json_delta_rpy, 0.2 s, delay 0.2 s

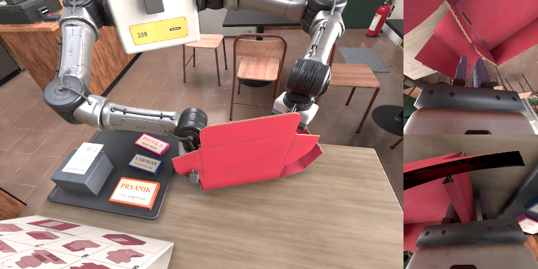R 535 20 894, 0 0 -100, -9 -100 0, 35. L 553 283 986, -4 -6 -100, -83 -55 7, 18. Camera 917 -17 1434, -68 10 -72, 23 97 -8

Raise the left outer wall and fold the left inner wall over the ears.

{"right": {"position": {"x": 0.0, "y": 0.1, "z": 0.0}}, "left": {"position": {"x": 0.0, "y": 9.8, "z": 3.3}, "rotation": {"roll": -0.8, "pitch": 1.1, "yaw": 12.8}, "grip": 0.12}}
